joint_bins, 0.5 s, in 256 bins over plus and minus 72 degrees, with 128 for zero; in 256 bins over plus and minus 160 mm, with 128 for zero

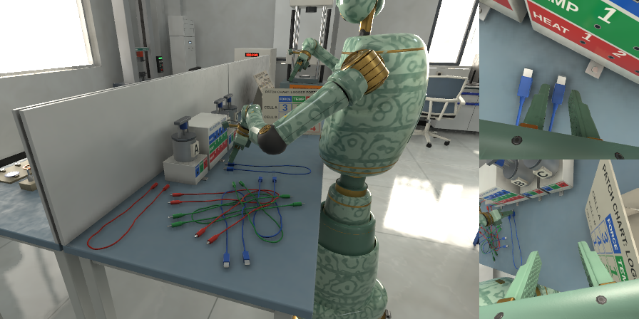R joints -15 68 51 106 -111 121 141, 353 -459 314, 35 55 -75, 26 -83 -49, 50. L joints 53 24 -70 98 65 -110 115, 497 110 36, 38 10 -92, 26 -96 1, 27. Torso joints 385. Base. Camera 122 1119 499, 29 -87 -40, -95 -32 1

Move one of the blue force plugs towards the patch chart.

128 128 128 128 128 128 128 116 126 127 127 124 122 135 125 62 128 128 128 128
